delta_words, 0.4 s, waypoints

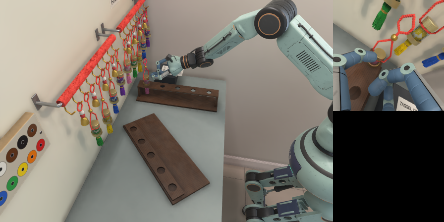R -65 640 942, -93 36 9, 7 -7 100, 40, tips 0 -31 137, -18 -11 95, -28 16 147. Base. Camera 1564, 0 69 72, 100 0 0

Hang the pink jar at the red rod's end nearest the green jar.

R right 14 down 13 near 22 tipaway 22 cw 9 tipright 6 open 1t500500499i500500500m500500500
